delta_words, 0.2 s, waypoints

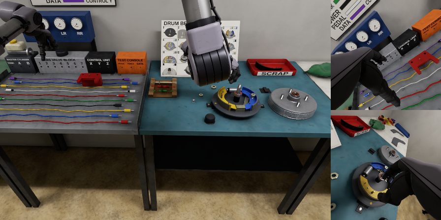R 248 492 818, 0 100 0, 100 0 1, 38, tips 15 20 124, 23 73 125, 5 73 126, -11 40 63, -27 37 58. L -526 414 937, 0 100 0, -3 0 -100, 96, tips 15 12 123, 26 -105 124, 5 -106 125, -16 -106 122, -40 -102 103. Base. Camera 635, -1 63 78, 100 1 0

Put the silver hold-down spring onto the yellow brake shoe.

R right 0 tipaway 0 open 18t500476501i503525501m500473468r500500502l500500501 L right 0 B500500500
